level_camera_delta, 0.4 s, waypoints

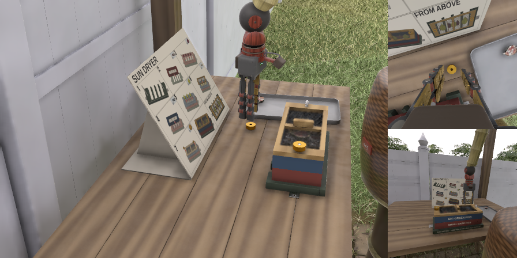R 154 606 1265, 0 100 6, 50 -5 86, 43. Camera 672, -1 47 88, 100 2 0

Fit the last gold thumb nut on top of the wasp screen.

R499513500493485500500
